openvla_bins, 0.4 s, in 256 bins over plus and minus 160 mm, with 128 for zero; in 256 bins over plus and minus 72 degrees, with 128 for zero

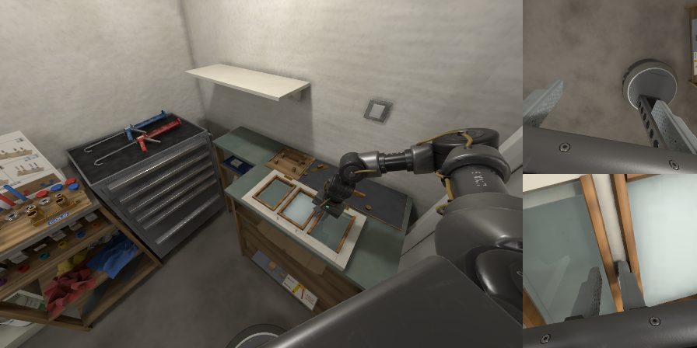R 252 180 748, -9 67 74, -77 -52 38, 22. L -592 213 249, 0 73 68, 93 -24 26, 110. Base. Head -21 43. Camera 684, 0 -73 -68

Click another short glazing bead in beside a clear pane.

142 109 121 127 136 135 51 128 128 128 128 128 128 255 128 128 128 128 128
